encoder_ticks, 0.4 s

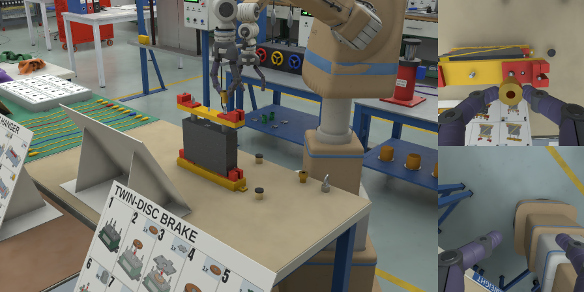R joints 106 55 -125 123 -67 -4 -25, 303 -348 946, 0 0 -100, -100 0 0, 64, tips 0 -19 146, 0 62 147. L joints 127 24 -118 108 -69 28 128, 376 209 1104, 0 0 -100, -74 67 0, 22, tips 0 19 145, 0 -19 146. Torso joints 586. Base. Camera 324 1530 1510, 5 -91 -40, -100 -5 -1
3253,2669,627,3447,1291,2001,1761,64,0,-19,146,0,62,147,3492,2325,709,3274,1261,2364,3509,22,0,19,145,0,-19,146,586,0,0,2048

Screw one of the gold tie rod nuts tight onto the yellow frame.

3253,2669,627,3447,1291,2001,1761,64,0,-19,146,0,62,147,3482,2325,708,3278,1265,2350,3513,7,0,4,139,0,4,137,586,0,0,2048
